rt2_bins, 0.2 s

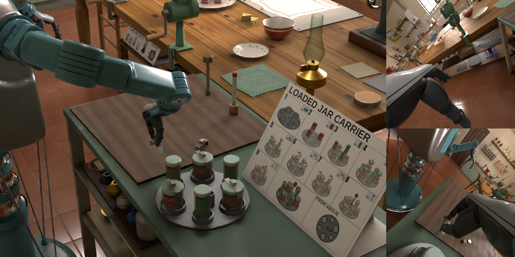R 285 -463 143, 0 0 -100, 25 97 0, 5, tips 15 33 124, 15 61 125, 7 44 65. L 435 333 137, 0 0 -100, -97 -23 0, 96, tips 15 12 123, 21 -106 124, 4 -106 125. Base. Camera -605 -1576 1036, 58 63 -52, 73 -68 -1

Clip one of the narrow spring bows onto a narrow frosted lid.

0 128 100 142 128 128 128 255 128 128 128 128 128 128 128 128 128 128 128 128 128 128 128 0 128 128 128 128 128 128 128 128 128 128 128 128
